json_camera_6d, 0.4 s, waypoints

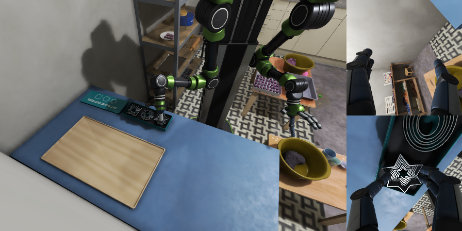R -74 16 984, -1 64 77, -11 -77 63, 62, tips 0 -40 145, 12 39 146, -12 39 146. L 669 77 820, 16 92 -35, -7 36 93, 126, tips 0 75 145, 12 -74 147, -12 -74 147. Base. Camera 1612, 1 -64 -77
{"right": {"position": [-0.074, 0.016, 0.984], "rotation": [-0.994, 0.073, -0.079, -0.107, -0.767, 0.633], "gripper": 0.062, "thumb": [0.000, -0.040, 0.145], "index": [0.012, 0.039, 0.146], "middle": [-0.012, 0.039, 0.146]}, "left": {"position": [0.669, 0.077, 0.820], "rotation": [-0.985, 0.123, -0.120, -0.068, 0.364, 0.929], "gripper": 0.126, "thumb": [0.000, 0.075, 0.145], "index": [0.012, -0.074, 0.147], "middle": [-0.012, -0.074, 0.147]}, "base": [0.000, 0.000, 0.000]}

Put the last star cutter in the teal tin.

{"right": {"position": [-0.074, 0.019, 0.989], "rotation": [-0.993, 0.083, -0.081, -0.116, -0.762, 0.637], "gripper": 0.048, "thumb": [0.000, -0.033, 0.144], "index": [0.012, 0.034, 0.146], "middle": [-0.012, 0.033, 0.147]}, "left": {"position": [0.669, 0.077, 0.820], "rotation": [-0.985, 0.121, -0.122, -0.071, 0.359, 0.931], "gripper": 0.126, "thumb": [0.000, 0.075, 0.145], "index": [0.012, -0.074, 0.147], "middle": [-0.012, -0.074, 0.147]}, "base": [0.000, 0.000, 0.000]}
